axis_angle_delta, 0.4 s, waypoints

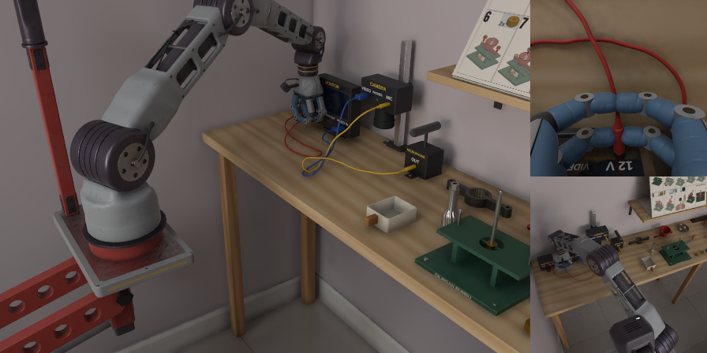R 974 256 28, -1 0 -100, 2 100 -1, 0, tips 19 -6 129, 18 4 129, -18 9 129, -18 -10 129. Base. Camera 38 -1042 655, 46 77 -45, 85 -53 -3

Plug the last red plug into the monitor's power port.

position: 0.8 -0.1 0.1; rotation: 0.30 -0.95 -0.03 0.2; thumb: 0.0 2.4 -2.2; index: 0.0 -3.4 -3.6; middle: 0.0 -3.4 -3.4; ring: 0.0 3.4 -3.3
base: 0.0 0.0 0.0
